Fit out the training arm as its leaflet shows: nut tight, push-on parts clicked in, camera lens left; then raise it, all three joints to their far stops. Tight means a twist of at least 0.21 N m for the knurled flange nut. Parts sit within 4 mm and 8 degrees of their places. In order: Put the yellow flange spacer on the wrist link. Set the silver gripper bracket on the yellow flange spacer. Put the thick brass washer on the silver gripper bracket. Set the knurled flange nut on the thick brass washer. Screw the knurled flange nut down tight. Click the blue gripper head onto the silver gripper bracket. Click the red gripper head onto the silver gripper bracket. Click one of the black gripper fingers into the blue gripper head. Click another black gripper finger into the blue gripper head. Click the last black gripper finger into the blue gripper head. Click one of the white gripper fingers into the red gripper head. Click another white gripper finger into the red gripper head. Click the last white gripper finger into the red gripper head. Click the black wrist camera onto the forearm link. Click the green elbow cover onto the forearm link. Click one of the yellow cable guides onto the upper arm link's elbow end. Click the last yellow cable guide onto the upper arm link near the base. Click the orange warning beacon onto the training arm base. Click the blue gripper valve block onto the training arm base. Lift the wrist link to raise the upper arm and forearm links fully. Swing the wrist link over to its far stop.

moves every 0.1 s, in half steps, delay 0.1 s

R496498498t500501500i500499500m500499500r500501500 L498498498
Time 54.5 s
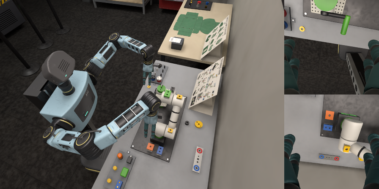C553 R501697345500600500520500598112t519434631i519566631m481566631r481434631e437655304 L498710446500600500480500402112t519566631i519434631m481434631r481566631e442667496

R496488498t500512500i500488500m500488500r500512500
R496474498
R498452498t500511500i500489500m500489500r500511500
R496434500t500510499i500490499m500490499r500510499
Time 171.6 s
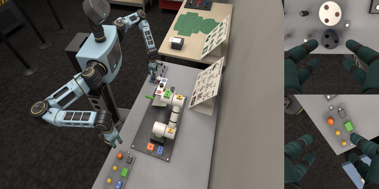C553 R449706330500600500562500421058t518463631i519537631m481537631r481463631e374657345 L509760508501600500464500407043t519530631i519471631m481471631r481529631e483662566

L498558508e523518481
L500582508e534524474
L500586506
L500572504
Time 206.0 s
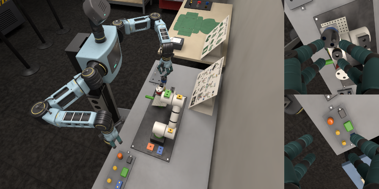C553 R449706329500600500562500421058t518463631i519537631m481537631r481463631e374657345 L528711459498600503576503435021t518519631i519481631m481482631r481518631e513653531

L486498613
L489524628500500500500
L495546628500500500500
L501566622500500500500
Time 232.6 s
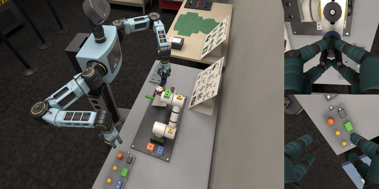C553 R449706330500600500562500421058t518463631i519537631m481537631r481463631e374658345 L528723461503600498407503535009t519512630i519487631m481493630r481507630e511655535

Lt500508501m500489501r500511501
Lt500503501i500497501m500489501r500511501
Lm500491501
L500496502r500502500
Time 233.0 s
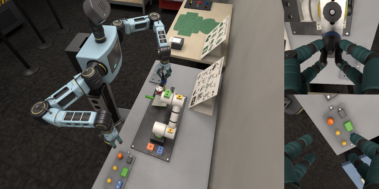C553 R449706330501600500562500421058t518463631i519537631m481537631r481463631e374658345 L528723461503600499407503535023t519520631i519481631m481483631r481517631e511655535

L500484502i500501500m500499500
L498470502m500502500r500499500
L498454502m500503500e502472502
L498446506e498472506
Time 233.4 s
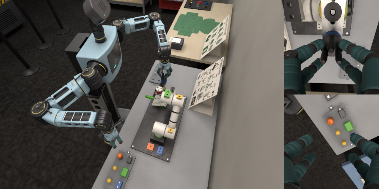C553 R449706330500600500562500421058t518463631i519537631m481537631r481463631e374658345 L528721460503600499407503535021t519518631i519481631m481479631r481519631e511654535

L497446518
L496456538
L494470570
L490488600
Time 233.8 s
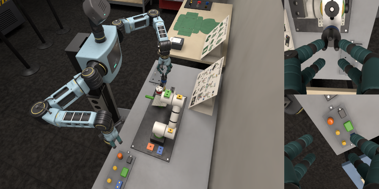C553 R449706330500600500562500421058t518463631i519537631m481537631r481463631e374657345 L528712463503600499407503536021t519518631i519481631m481481631r481519631e510650538

L483512617
L479534623502500502500
L475556617
L476572611
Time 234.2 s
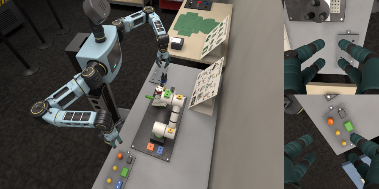C553 R449706330500600500562500421058t518463631i519537631m481537631r481463631e374657345 L526713480503600498407504536021t519518631i519481631m481481631r481519631e500651553

L474584603502500502500
L474590597502500502500
L473596591
L475598587
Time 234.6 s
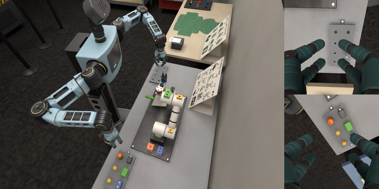C553 R449706330500600500562500421058t518463631i519537631m481537631r481463631e374657345 L522726498502600499407502536021t519518631i519481631m481481631r481519631e487655565

L475600585502500500500
L477602585
L479602585502500502500
L479598585
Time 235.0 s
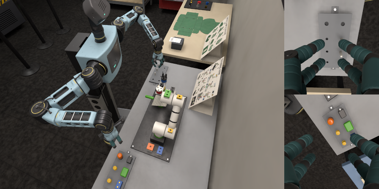C553 R449706330501600500562500421058t518463631i519537631m481537631r481463631e374657345 L519743512501600499407501536021t519518631i519481631m481481631r481519631e478657569

L484586577
L488568565
L492542544
L495520524
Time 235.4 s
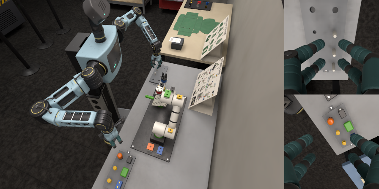C553 R449706330501600500562500421058t518463631i519537631m481537631r481463631e374657345 L516758525500600500407500536021t519518631i519481631m481481631r481519631e474659571

hold
hold
hold
hold
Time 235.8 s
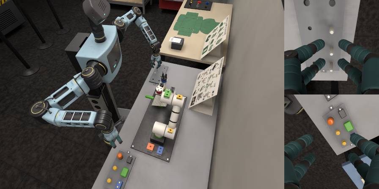C553 R449706330500600500562500421058t518463631i519537631m481537631r481463631e374657345 L516761528500600500407500536021t519518631i519481631m481481631r481519631e473659571

hold
L498500498
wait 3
L500528500
L498558498e535518482
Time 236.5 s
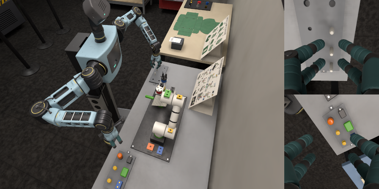C553 R449706330500600500562500421058t518463631i519537631m481537631r481463631e374657345 L515761528500600500407500536021t519518631i519481631m481481631r481519631e474659571

L498582498e550526473
L500586500e548530471
L500572500
L498554500
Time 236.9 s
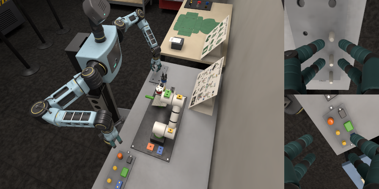C553 R449706330501600500562500421058t518463631i519537631m481537631r481463631e374657345 L516773527500600500406500535021t519518631i519481631m481481631r481519631e480663567

L498530500500500500500
hold
hold
Lt500495500i500505500m500505500r500496500
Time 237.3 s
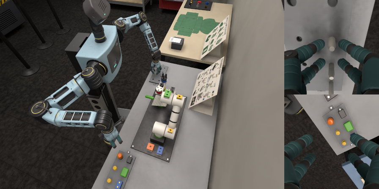C553 R449706330501600500562500421058t518463631i519537631m481537631r481463631e374657345 L515780527500600500407500535021t519518631i519481631m481481631r481519631e484666565

hold
Lt500495500i500505500m500505500r500496500
Lt500495500i500505500m500505500r500496500
Lt500495500i500505500m500505500r500496500
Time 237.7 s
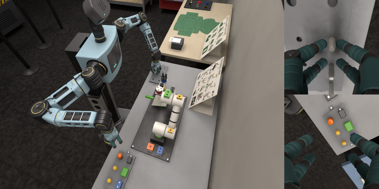C553 R449706330500600500562500421058t518463631i519537631m481537631r481463631e374657345 L516780527500600500407500536012t519514631i519486631m481485631r481516631e484666565

Lt500499500i500501500m500505500r500496500
Lm500505500r500496500
Lm500505500r500496500
Lm500505500r500496500
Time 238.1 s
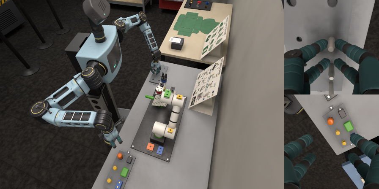C553 R449706330500600500562500421058t518463631i519537631m481537631r481463631e374657345 L515780527500600500407500536010t519512632i519486632m481491631r481511631e484666565

Lr500496500
Lr500496500
Lt500498499i500503499m500502499r500499500
Lt500495498i500508497m500507497r500494497
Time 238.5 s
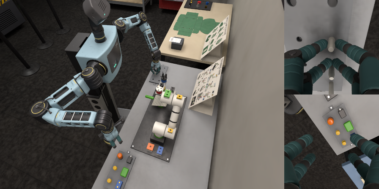C553 R449706330500600500562500421058t518463631i519537631m481537631r481463631e374657345 L515780527500600500407500536010t519513632i519486632m481494632r481508631e484666565

Lt500494498i500509497m500508496r500494497
Lt500495498i500507497m500506497r500495497
Lm500506497
Li500507497
Li500508497m500506497r500494497
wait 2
L498486500t500495498i500509497m500507497r500493497
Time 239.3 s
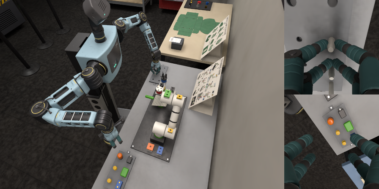C553 R449706330500600500562500421058t518463631i519537631m481537631r481463631e374657345 L516780527500600500407500536008t519511631i519487631m481496631r481508630e484666565

L498468500
L498446494
L497428488
L494408470t500494498i500511496m500509496r500491497
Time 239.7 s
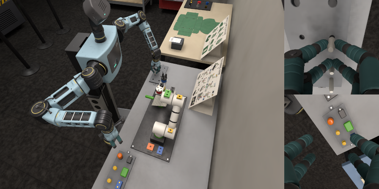C553 R449706330500600500562500421058t518463631i519537631m481537631r481463631e374657345 L516775527500600500407500536008t519511631i519488631m481496631r481508630e482664566

L493392450t500493497i500512495m500510495r500490496
L492386433t500492497i500513494m500511494r500489495
L490386423i500514494m500512494r500488494
L491388417
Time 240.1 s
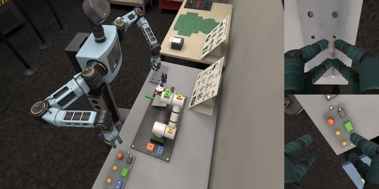C553 R449706330500600500562500421058t518463631i519537631m481537631r481463631e374657345 L515759520500600500407500536007t519511631i519488631m481496630r481507631e477659570

L491392411
L493394407
L493398403
L496402400e570484458
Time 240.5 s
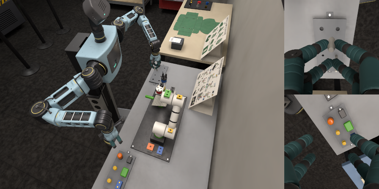C553 R449706330500600500562500421058t518463631i519537631m481537631r481463631e374657345 L513740506500600500407500536007t519511631i519488631m481496630r481507630e480657568

L498406396e581476447
L500410392
L502414388
L507420384
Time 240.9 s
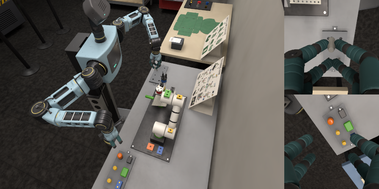C553 R449706330500600500562500421058t518463631i519537631m481537631r481463631e374657345 L513724488500600500407500535007t519511631i519488631m481496630r481507630e492654560

L511426380498500500500
L515436377
L519446375
L525458373
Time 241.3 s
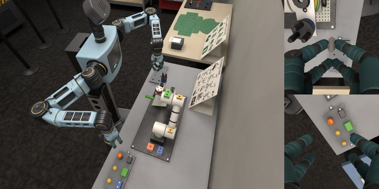C553 R449706330500600500562500421058t518463631i519537631m481537631r481463631e374657345 L515712468500600501407500536007t519511631i519488631m481496630r481507630e507650544

L531470374
L535482386
L531492408
L521498443
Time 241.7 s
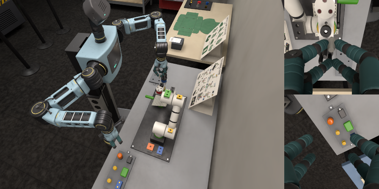C553 R449706330500600500562500421058t518463631i519537631m481537631r481463631e374657345 L520706450499600501407499536007t519511631i519488631m481496630r481507630e515648523

L511500475
hold
hold
hold
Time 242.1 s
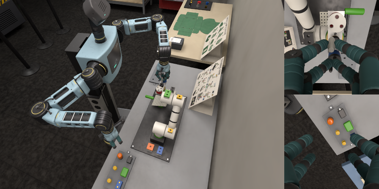C553 R449706330500600500562500421058t518463631i519537631m481537631r481463631e374657345 L523706439500600500407500536007t519511631i519488631m481496630r481507630e516648516

hold
hold
hold
hold
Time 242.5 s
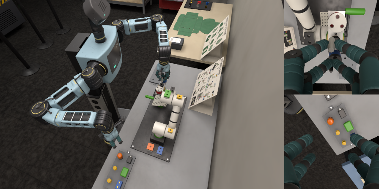C553 R449706330500600500562500421058t518463631i519537631m481537631r481463631e374657345 L523706439500600500407500536007t519511631i519488631m481496630r481507630e516648516

L498498506
hold
hold
hold
L494518494
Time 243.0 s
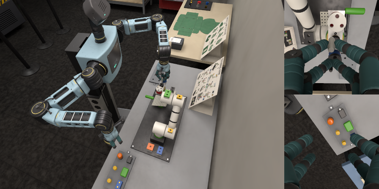C553 R449706330500600500562500421058t518463631i519537631m481537631r481463631e374657345 L523706440500600500407500536007t519511631i519488631m481496630r481507630e516648516

L491536485500500498500e503510478
L491552483500500496500e503516478
L493556486e503518482
L494550494
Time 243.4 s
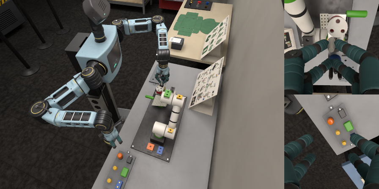C553 R449706330500600500562500421058t518463631i519537631m481537631r481463631e374657345 L523710438501600500407501535007t519511631i519488631m481496630r481507630e517650514

L496538500
L498522502
hold
hold
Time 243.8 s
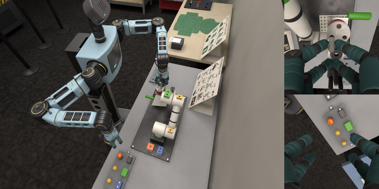C553 R449706330501600500562500421058t518463631i519537631m481537631r481463631e374657345 L522718437502600500407502536007t519511631i519488631m481496630r481507630e517653513

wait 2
Lt500485493i500522489m500520488r500480489
L498500502500500498500t500478488i500532479m500530478r500470479
L498502502t500476487i500535477m500533476r500467477
L496506502t500477487m500532476
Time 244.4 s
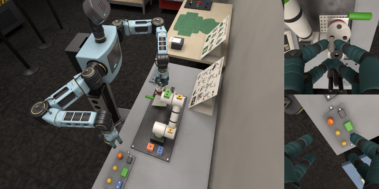C553 R449706330500600500562500421058t518463631i519537631m481537631r481463631e374657345 L522718437502600500407502536006t519510630i519489631m481496630r481507630e517653513

L498510504r500468477
L498512504i500535477
L498512502
L498512502
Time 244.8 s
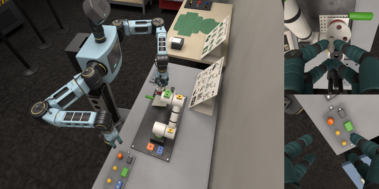C553 R449706330500600500562500421058t518463631i519537631m481537631r481463631e374657345 L522720437503600500407502536005t519510630i519489631m481497630r481506630e517653512

L498512502
L498512502
L498514504
L500518504
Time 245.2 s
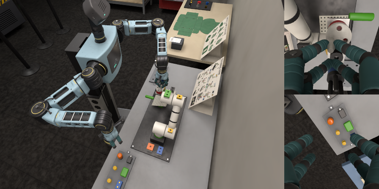C553 R449706330501600500562500421058t518463631i519537631m481537631r481463631e374657345 L522721437503600500407503536005t519510630i519489631m481497630r481506630e517654512

L500520504
hold
hold
hold
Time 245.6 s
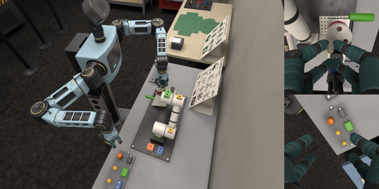C553 R449706330501600500562500421058t518463631i519537631m481537631r481463631e374657345 L522722436503600499407503536004t519509629i519489631m481497630r481506630e517655513

L500508504t500483491i500528484m500525483r500475484
L500504504t500494498i500510496m500509496r500491496
L500502504502500500500t500501500i500499500m500499500r500501500
Lt500503500i500497500m500497500r500503500
Lt500505500i500495500m500495500r500505500
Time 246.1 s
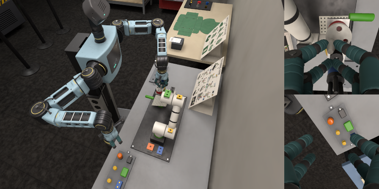C553 R449706330501600500562500421058t518463631i519537631m481537631r481463631e374657345 L522722437503600499407503536006t519510630i519488631m481496630r481507630e517655513

Lt500508501i500493500m500488500r500509500
Lt500509501i500495500
Lt500504501i500498500m500491500
Lm500495500r500504500
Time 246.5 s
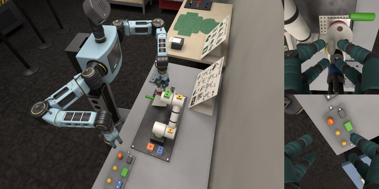C553 R449706330500600500562500421058t518463631i519537631m481537631r481463631e374657345 L522722437503600500407502536018t519516630i519482631m481489631r481513630e517655512

L498498502
L498484502
L498468502
L498454504
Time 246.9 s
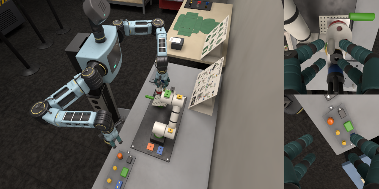C553 R449706330500600500562500421058t518463631i519537631m481537631r481463631e374657345 L522722437503600500407503536022t519519631i519481631m481482631r481518631e517654512

L497446510500498500500
L494448532500488500500
L491454560500474500500
L488462598500456502500
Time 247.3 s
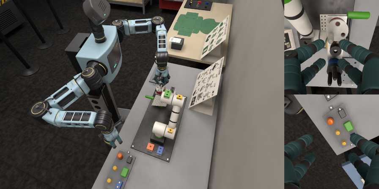C553 R449706330500600500562500421058t518463631i519537631m481537631r481463631e374657345 L522714438503600500406503534022t519519631i519481631m481482631r481519631e516651515

L483470631500440502500
L479486651500428502500
L479500659500422502500
L479520657502418502500
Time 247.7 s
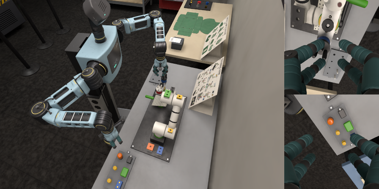C553 R449706330500600500562500421058t518463631i519537631m481537631r481463631e374657345 L520708457503600500400503504022t519519631i519481631m481482631r481519631e512649533

L479534653502416502500e407510629
L480550647502416504500
L482562639502416502500
L485574631500416502500
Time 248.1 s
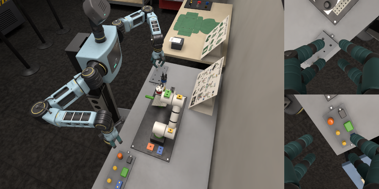C553 R449706330501600500562500421058t518463631i519537631m481537631r481463631e374657345 L517713482502600500409502458022t519519631i519481631m481482631r481519631e497651556

L485586625500416502500
L487594621500416502500
L489602618502416500500
L492608614502416500500
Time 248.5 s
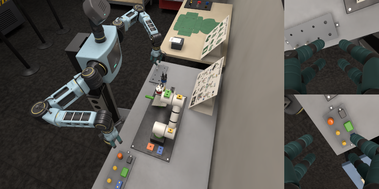C553 R449706330501600500562500421058t518463631i519537631m481537631r481463631e374657345 L515726503500600500439500420022t519519631i519481631m481482631r481519631e479654569

L494614612500418500500
L498616610500422500500
L498614608500428498500
L501602596500438498500
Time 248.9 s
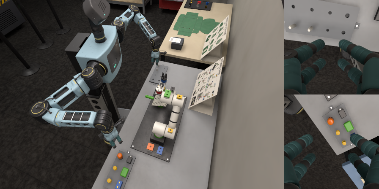C553 R449706330501600500562500421058t518463631i519537631m481537631r481463631e374657345 L514745522499600500483500401022t519519631i519481631m481482631r481519631e469656573

L500582578500452498500
L501550550500470498500
hold
L500508508
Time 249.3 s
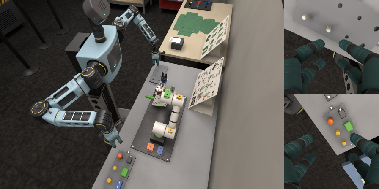C553 R449706330501600500562500421058t518463631i519537631m481537631r481463631e374657345 L514760536499600499514500401022t519519631i519481631m481482631r481519631e468657573

hold
hold
hold
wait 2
L500498498
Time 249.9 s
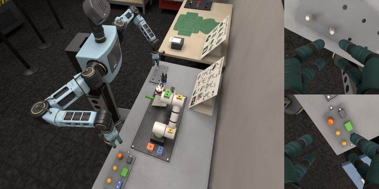C553 R449706330500600500562500421058t518463631i519537631m481537631r481463631e374657345 L514761537500600500516500401022t519519631i519481631m481482631r481519631e468657573

L500498496
hold
hold
hold
L500530502
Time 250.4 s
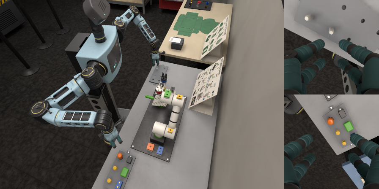C553 R449706330500600500562500421058t518463631i519537631m481537631r481463631e374657345 L514761536500600500516500401022t519519631i519481631m481482631r481519631e469657573

L500558502
L500582502e553526477
L498588500502500500500
L500574500
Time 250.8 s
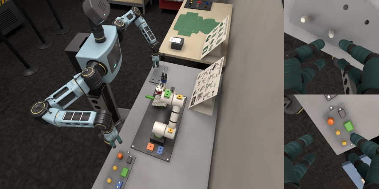C553 R449706330501600500562500421058t518463631i519537631m481537631r481463631e374657345 L514769536500600500516500401022t519519631i519481631m481482631r481519631e473660571

L498554500
L498530500
hold
L498504502
